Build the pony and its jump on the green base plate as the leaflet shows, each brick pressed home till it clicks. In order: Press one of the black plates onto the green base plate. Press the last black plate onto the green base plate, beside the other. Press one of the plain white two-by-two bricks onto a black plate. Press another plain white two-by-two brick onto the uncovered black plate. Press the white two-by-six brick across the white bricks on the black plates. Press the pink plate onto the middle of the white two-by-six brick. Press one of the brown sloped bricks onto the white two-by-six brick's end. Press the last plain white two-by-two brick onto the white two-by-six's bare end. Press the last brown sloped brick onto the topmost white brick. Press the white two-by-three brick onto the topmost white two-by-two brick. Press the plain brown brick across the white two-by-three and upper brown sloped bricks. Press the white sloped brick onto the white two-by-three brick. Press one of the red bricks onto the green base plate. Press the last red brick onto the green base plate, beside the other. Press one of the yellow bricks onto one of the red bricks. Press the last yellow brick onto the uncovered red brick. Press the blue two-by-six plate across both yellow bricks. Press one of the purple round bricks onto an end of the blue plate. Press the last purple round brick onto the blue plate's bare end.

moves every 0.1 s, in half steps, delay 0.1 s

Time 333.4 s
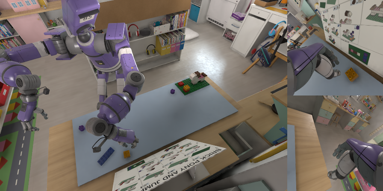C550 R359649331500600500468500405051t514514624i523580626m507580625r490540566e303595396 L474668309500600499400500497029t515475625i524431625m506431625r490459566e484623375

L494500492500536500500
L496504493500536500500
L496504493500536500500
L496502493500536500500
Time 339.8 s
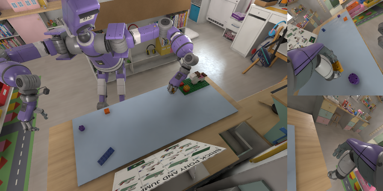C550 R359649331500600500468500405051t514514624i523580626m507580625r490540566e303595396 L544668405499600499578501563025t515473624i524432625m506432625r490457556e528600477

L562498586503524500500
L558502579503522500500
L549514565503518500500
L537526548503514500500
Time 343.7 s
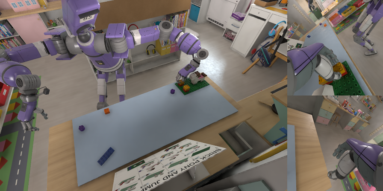C550 R359649331500600500468500405051t514514624i523580626m507580625r490540566e303595396 L561670428499600500590501543036t515478625i524427625m507427625r490458557e529602475

L500426500t500508500i499493500m500493500r500503507
L500422500r500501505
L500428500r500500504
L500438500
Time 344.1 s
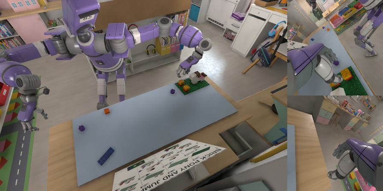C550 R359649331500600500468500405051t514514624i523580626m507580625r490540566e303595396 L561654428499600500590501543051t515486624i523421625m507420625r490460564e527598477

L500464500
hold
hold
hold
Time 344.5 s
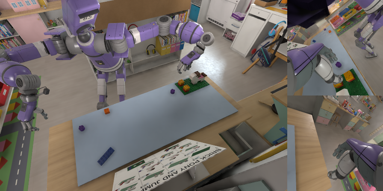C550 R359649331500600500468500405051t514514624i523580626m507580625r490540566e303595396 L561649428499600500590501543051t515486624i523420625m507420625r490460566e527597477

hold
Lt500503500i500496501m499504499
Lt499510501i497487501m498517489
Lt500519500i495482500m499530471
Lt500521499i494480498m500530458
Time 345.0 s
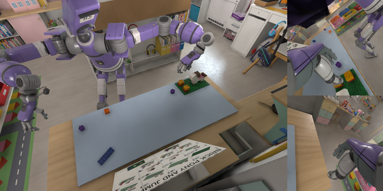C550 R359649331500600500468500405051t514514624i523580626m507580625r490540566e303595396 L561649428499600500590501543058t515497625i521408626m504440611r490460566e527597477

Lt501515497i495487497m502515466
Lt500508498m501505480
Li498498499m500501492
hold
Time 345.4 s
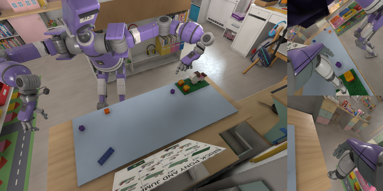C550 R359649331500600500468500405051t514514624i523580626m507580625r490540566e303595396 L561649428499600500590501543071t515512623i516395624m506456576r490460566e527597477

hold
hold
hold
L493486490500498500500t500496501i500511502
L479476478500492500500t500490502i500516501
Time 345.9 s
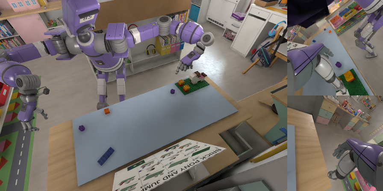C550 R360649331500600500468500405051t514514624i523580626m507580625r490540566e303595396 L560648427499600500590501544070t515512623i515397624m506457575r490460566e527596477

L460486457500484500500t500486501i500516495
L443504441500476500500t500488499i500513488
L432516429500470500500t500490494i501512484
L428520425499466501500t500490487i500504492
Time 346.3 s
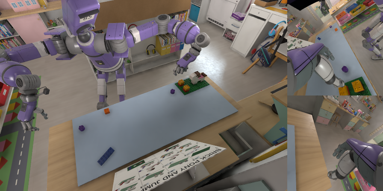C550 R359649331500600500468500405051t514514624i523580626m507580625r490540566e303595396 L549648415499600501581500558042t515495623i515420613m506457575r490459566e525595481

L425522422499464501500t501489484i501503494
L427522423499464501500t500495491
L427522423497462500500t500497495i500500499
L429520423497460500500t500496499i500504499m500500499
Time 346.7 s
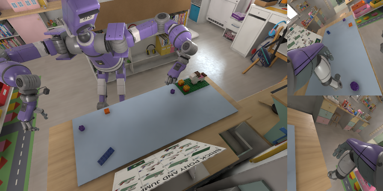C550 R359649331500600500468500405051t514514624i523580626m507580625r490540566e303595396 L533653398499600501563500578031t516486609i516422608m506457575r490459566e525593481

L429520423499460499500t500498498i500501500
L431522425499462499500t500497499i500503499
L431522427497462500500t500500499i500498500
L432520429497460500500
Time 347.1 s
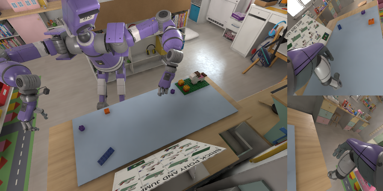C550 R359649331500600500468500405051t514514624i523580626m507580625r490540566e303595396 L518657382500600501538499593027t516483607i516424607m506457574r490459566e527587473

L437518433500464500500e515474432
L436520437499466501500e519504430
L437520436497466500500e525540433
L435520431497464500500
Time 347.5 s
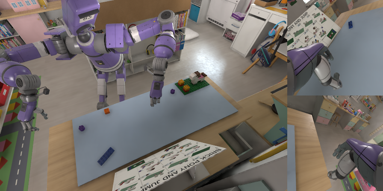C550 R359649331500600500468500405051t514514624i523580626m507580625r490540566e303595396 L504661368499600501512499599028t516483607i516423607m506457574r490459566e531587458

L438518429499460499500
L437518427499460499500
L435518429499462499500
L434520427499462499500
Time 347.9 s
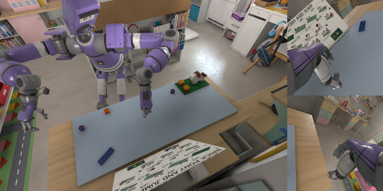C550 R359649331500600500468500405051t514514624i523580626m507580625r490540566e303595396 L490665353499600500483500599029t516483607i516423607m506457574r490459566e533609436

L432522426499460499500
L431522425500460497500e438596373
L430522426501462499500e425570378
L428522425501462499500e414554384
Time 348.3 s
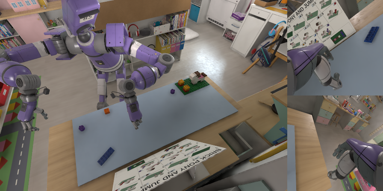C550 R359649331500600500468500405051t514514624i523580626m507580625r490540566e303595396 L475670336499600500456500590029t516483607i516423607m506457574r490459566e521629410

L425524422501462499500e401546392
L425524422500462497500e393536403
L424524423500464497500e387526413
L428522427500468497500e389514429
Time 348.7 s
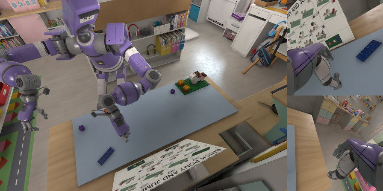C550 R359649331500600500468500405051t514514624i523580626m507580625r490540566e303595396 L459675319499600500432499573029t516483607i516423607m506457574r490459566e498637388

L437524436500474500500e398508445
L449528444500478500500e409504459
L468532464499486499500e438504475
L482532481499492499500
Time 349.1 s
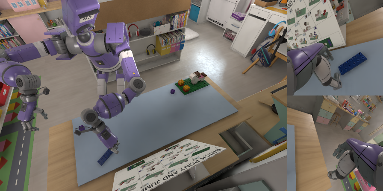C550 R359649331500600500468500405051t514514624i523580626m507580625r490540566e303595396 L448680308500600500421500561029t516483607i516423607m506457574r490459566e479638379

L496524493
hold
hold
hold
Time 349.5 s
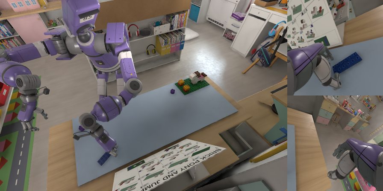C550 R359649331500600500468500405051t514514624i523580626m507580625r490540566e303595396 L447683307500600500420500560029t516483607i516423607m506457574r490459566e478639379

L500502500
L500506500
L500510503
L500512503
L500512503
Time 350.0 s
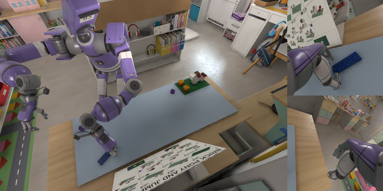C550 R359649331500600500468500405051t514514624i523580626m507580625r490540566e303595396 L447685307500600500420500560029t516483607i516423607m506457574r490459566e478640379

L500512500
L500512500
L500512500
L500512500
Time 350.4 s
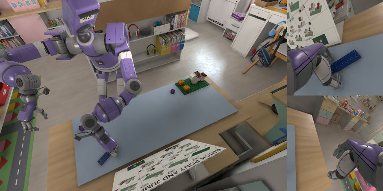C550 R359649331500600500468500405051t514514624i523580626m507580625r490540566e303595396 L447687307500600500420500560029t516483607i516423607m506457574r490459566e477641379

L500512500
L500500500
hold
hold
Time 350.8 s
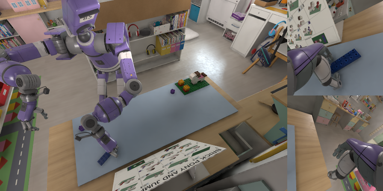C550 R359649331500600500468500405051t514514624i523580626m507580625r490540566e303595396 L447688307500600500420500560028t516483607i516422607m506457574r490459566e477641379

hold
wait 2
L500494500
L500490500
L500492500
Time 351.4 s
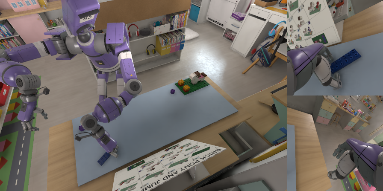C550 R359649331500600500468500405051t514514624i523580626m507580625r490540566e303595396 L447687307500600500420500560029t516483607i516422607m506457574r490459566e477640379

hold
hold
L500500500501498499500t501496499i500503500
Lt501494499i500505500
